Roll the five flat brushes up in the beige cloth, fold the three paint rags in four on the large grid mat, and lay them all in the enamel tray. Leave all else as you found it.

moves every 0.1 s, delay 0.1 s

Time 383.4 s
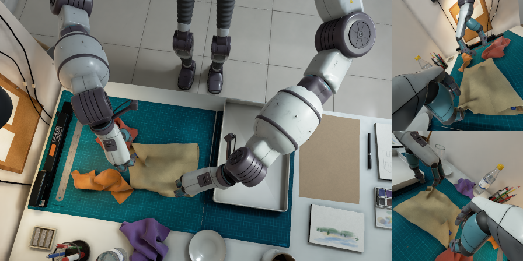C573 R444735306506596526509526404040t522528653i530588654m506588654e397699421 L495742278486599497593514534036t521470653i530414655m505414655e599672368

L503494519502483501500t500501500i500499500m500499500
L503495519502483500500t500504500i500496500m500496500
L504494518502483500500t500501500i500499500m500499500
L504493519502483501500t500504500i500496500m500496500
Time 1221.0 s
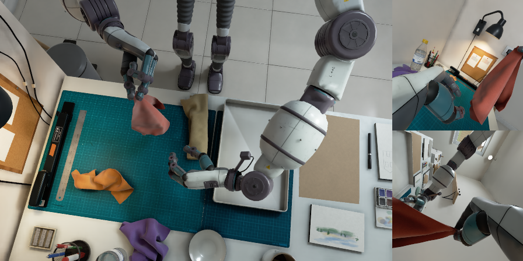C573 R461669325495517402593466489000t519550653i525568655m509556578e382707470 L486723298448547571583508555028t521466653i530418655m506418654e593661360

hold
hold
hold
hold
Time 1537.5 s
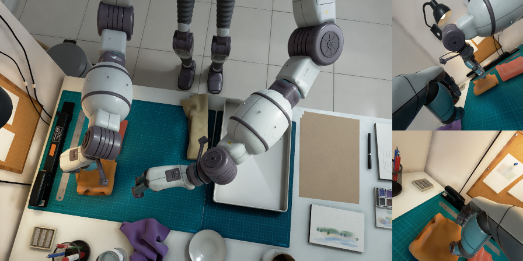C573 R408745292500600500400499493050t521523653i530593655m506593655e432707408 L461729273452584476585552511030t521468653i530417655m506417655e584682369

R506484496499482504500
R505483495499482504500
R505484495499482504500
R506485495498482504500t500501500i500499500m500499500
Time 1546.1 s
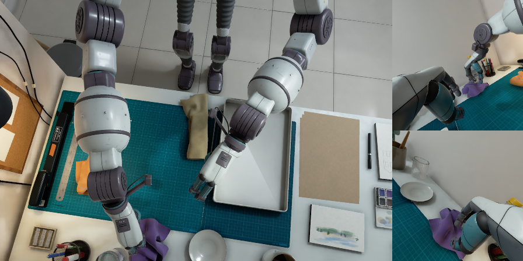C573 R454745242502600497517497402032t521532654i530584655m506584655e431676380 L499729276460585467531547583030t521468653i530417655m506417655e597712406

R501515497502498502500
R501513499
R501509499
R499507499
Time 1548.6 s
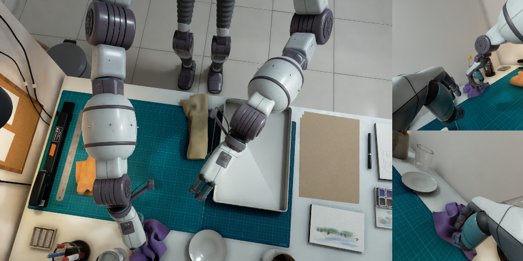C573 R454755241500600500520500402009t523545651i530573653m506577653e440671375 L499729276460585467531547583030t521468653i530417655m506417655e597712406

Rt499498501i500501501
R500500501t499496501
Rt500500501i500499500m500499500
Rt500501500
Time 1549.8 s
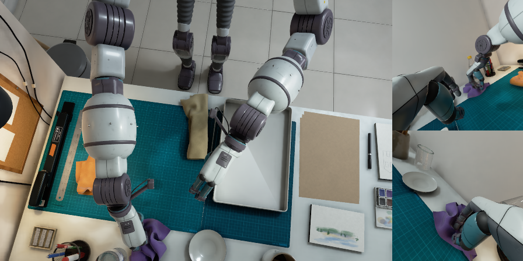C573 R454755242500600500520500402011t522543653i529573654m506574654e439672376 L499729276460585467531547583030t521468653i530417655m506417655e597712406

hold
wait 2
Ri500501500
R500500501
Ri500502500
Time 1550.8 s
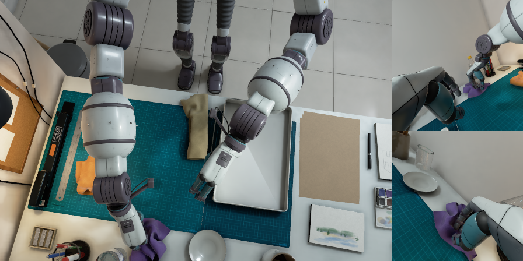C573 R454755242500600500520500402012t522542653i530574654m506574654e438673377 L499729276460585467531547583030t521468653i530417655m506417655e597712406

Rt501510497i500494498m500497499
Rt501513496i500492497m500496498
Ri500494498m500497499
R500500501
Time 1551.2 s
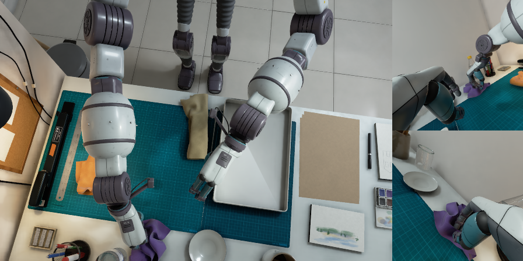C573 R454755243500600500520500402000t522550651i530569652m506571653e437673377 L499729276460585467531547583030t521468653i530417655m506417655e597712406

hold
Rm500499500
hold
R500500501i500496499
Rt501505499
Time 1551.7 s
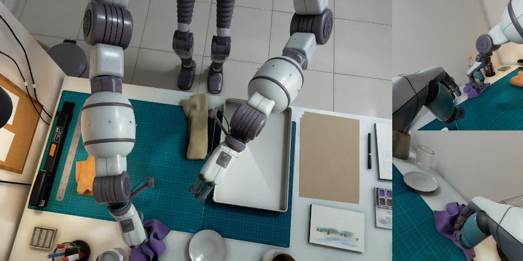C573 R454755243500600500520500402000t522551650i530569653m506570653e437674378 L499729276460585467531547583030t521468653i530417655m506417655e597712406

Rm500499500
R500500501i500495499
Rt501506499m500498500
Rt501506498
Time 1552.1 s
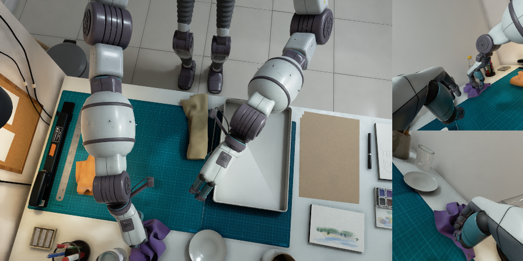C573 R454755243500600500520500402000t521552651i530570653m506569653e436675378 L499729276460585467531547583030t521468653i530417655m506417655e597712406

Ri499494498
Rt501507498i499493498m500498499
R500498500499500500500
R500495501498500499500t502507498
R499493502498501499500i500493498m500498500
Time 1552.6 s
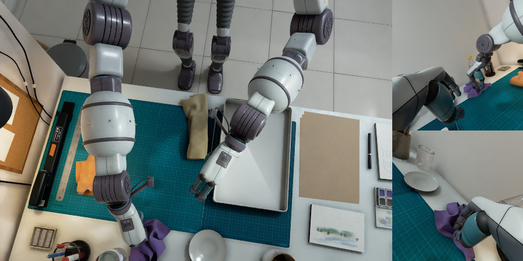C573 R454755243500600499520499402000t521552651i529569654m506568653e436675379 L499729276460585467531547583030t521468653i530417655m506417655e597712406

R499492503497501499500e485508509
R499493503497501499500t502508498e485508509
R499494503497500498500i500492497m500498499e488509509
R500493502498500498500
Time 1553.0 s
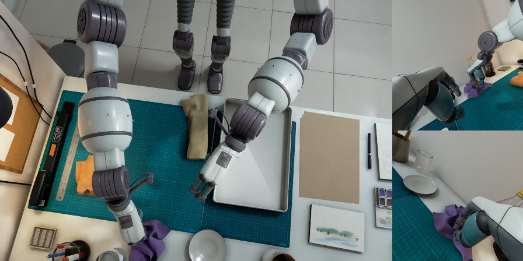C573 R454752244501600495518495402000t521551651i530569654m506567653e430679383 L499729276460585467531547583030t521468653i530417655m506417655e597712406

R500492502497500498500t502509497
R500494502m500498499
hold
hold
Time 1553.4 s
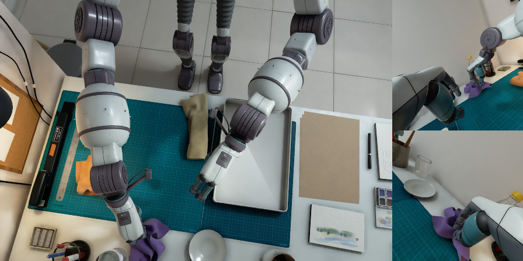C573 R454749245503600492518492402000t521552652i530569654m506567653e427682386 L499729276460585467531547583030t521468653i530417655m506417655e597712406

R500500499
hold
R500499500
hold
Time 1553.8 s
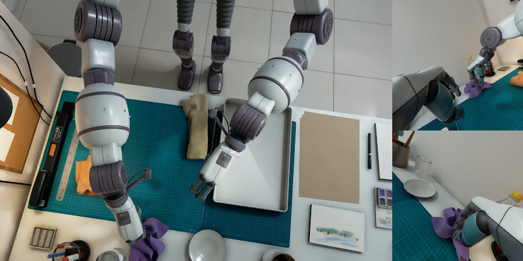C573 R454749245504600492518491402000t521552652i530568654m506567653e427682386 L499729276460585467531547583030t521468653i530417655m506417655e597712406

hold
hold
hold
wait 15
R500495503499502498500
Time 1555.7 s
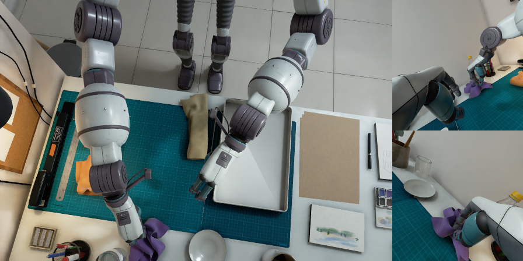C573 R454749245504600492518491402000t521552651i530568654m505567653e427682386 L499729276460585467531547583030t521468653i530417655m506417655e597712406

R499490505498503497500
R499488507498503496500
R500487507498502495500
R499487507498502495500
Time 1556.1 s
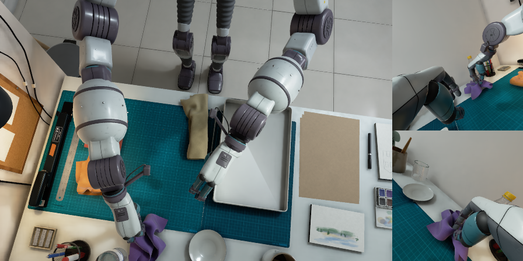C573 R453745246507599490515489402000t521552651i530568654m505567653e424685389 L499729276460585467531547583030t521468653i530417655m506417655e597712406

R499489508499503496500
R500490509499503496500
R500493510498503496500
R500495510498502496500
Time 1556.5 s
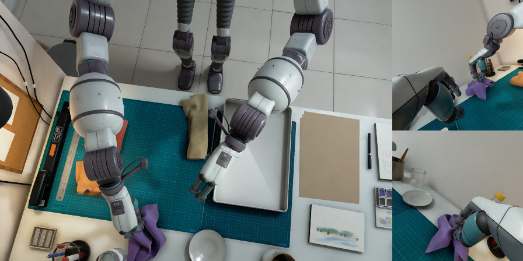C573 R453740250513598487509485402000t521552652i530568654m505567653e419689394 L499729276460585467531547583030t521468653i530417655m506417655e597712406

R500494510498502496500
R500494511498503496500
R500495511498503496500
R501495511498502495500
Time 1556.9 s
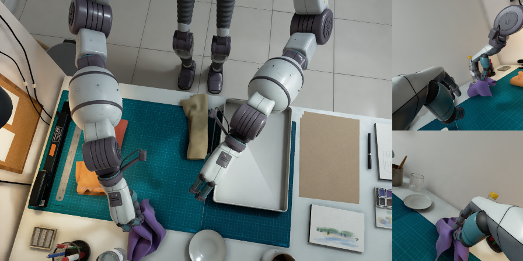C573 R454738254518597483504482402000t521552652i530568654m505567653e416693400 L499729276460585467531547583030t521468653i530417655m506417655e597712406

R500493510497502495500
R500495511498503496500
R500495511498503496500
R501496511498502497500
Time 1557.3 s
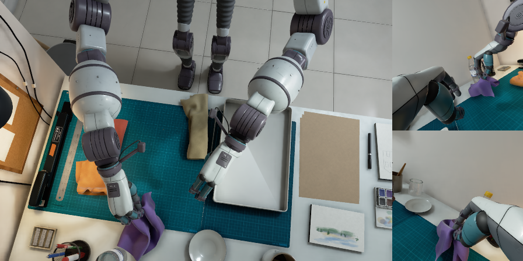C573 R454735259523595479500478402000t521552652i530568654m505567653e414698406 L499729276460585467531547583030t521468653i530417655m506417655e597712406

R500498511498502498500
R501500511499501498500
R501499511499501497500
R500499512499502497500
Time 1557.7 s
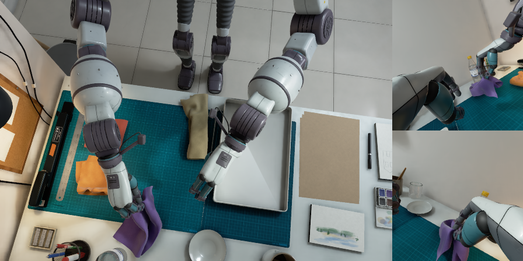C573 R454734263525594476497476403000t521552652i530568654m505567653e412702411 L499729276460585467531547583030t521468653i530417655m506417655e597712406

R500499512499502498500
R500500512499502498500e494506512
R501500511499502498500e495506512
R501500511499501498500
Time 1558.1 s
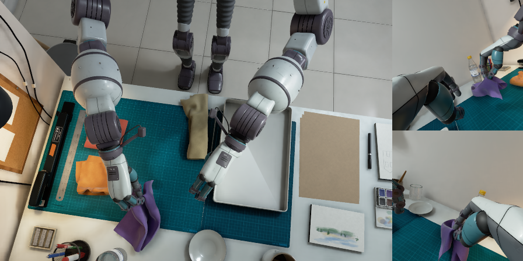C573 R454733268528592473493474404000t521552652i530568654m505567653e411705417 L499729276460585467531547583030t521468653i530417655m506417655e597712406

R501500511499501497500
R500498511498502497500
R500500511
R500500507499501499500
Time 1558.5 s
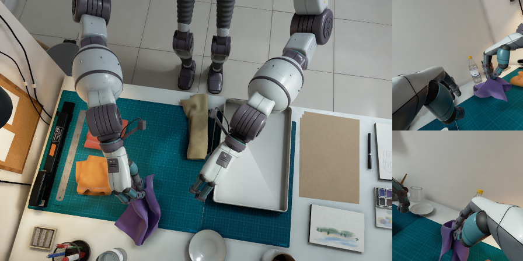C573 R455733272531591471489473404000t521552652i530568654m505567653e410708422 L499729276460585467531547583030t521468653i530417655m506417655e597712406

hold
hold
hold
hold
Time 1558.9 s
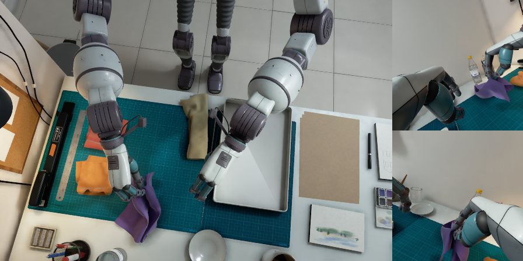C573 R454733274531590470489472405000t521552652i530568654m505567653e410709424 L499729276460585467531547583030t521468653i530417655m506417655e597712406

hold
hold
hold
hold
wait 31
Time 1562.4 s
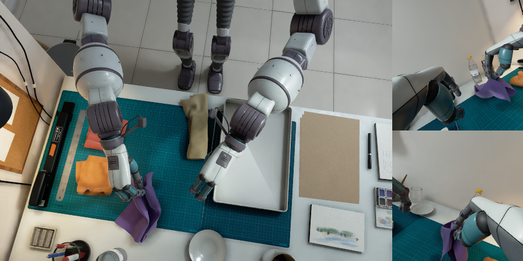C573 R454733274531590470489472405000t521552652i530569654m505567653e410709424 L499729276460585467531547583030t521468653i530417655m506417655e597712406

hold
hold
hold
hold
